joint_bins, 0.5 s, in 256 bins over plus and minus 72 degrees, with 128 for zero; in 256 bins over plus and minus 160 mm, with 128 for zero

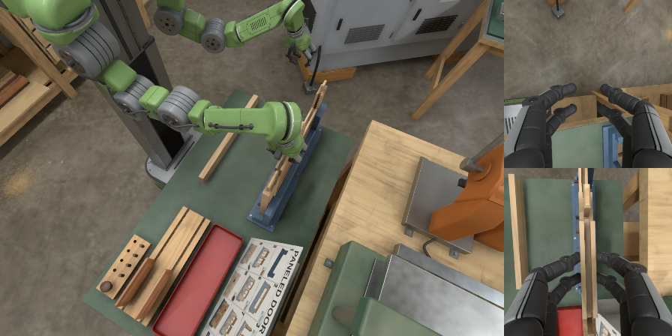R joints -1 33 60 29 135 154 125, 639 -110 286, 8 31 -95, 100 -1 8, 15, tips 18 -15 145, 18 16 145, -18 15 145, -18 -16 145. L joints 21 -22 76 68 126 129 -72, 496 391 169, 26 25 -93, 97 -7 25, 34, tips 18 25 147, 18 -25 146, -18 -25 146, -18 25 146. Torso joints 671. Base. Camera 712 -497 972, -19 38 -91, 88 47 1

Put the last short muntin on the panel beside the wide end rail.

128 123 121 138 133 122 132 0 128 128 128 128 128 128 128 128 128 128 128 128 128 128 128 128 128 128 128 69 128 128 128 128 128 128 128 128 128 128 128 128 128 128 128 128
